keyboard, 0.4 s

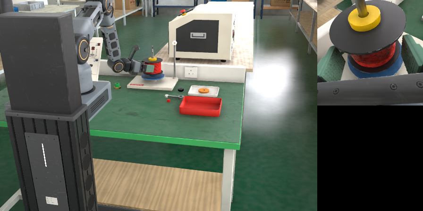R -78 536 1852, 80 24 55, 56 0 -83, 94. Base. Camera 651, -1 38 92, 100 2 0

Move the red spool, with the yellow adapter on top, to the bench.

> d22 f2 w16 x12
